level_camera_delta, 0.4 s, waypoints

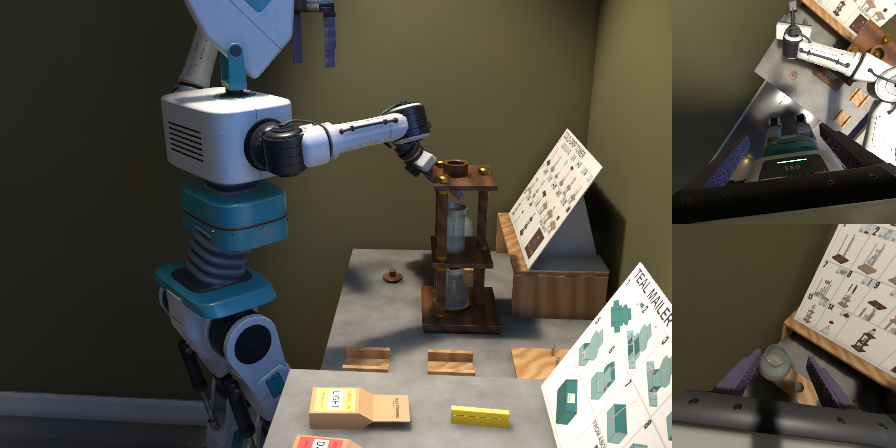R 314 605 1925, 65 71 26, 38 0 -93, 83. L -63 205 1772, 0 100 0, 61 0 -79, 128. Base. Camera 1555, -1 34 94, 100 3 0

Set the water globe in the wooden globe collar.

R506527519501499499500 L500500500500500500500 B500500500
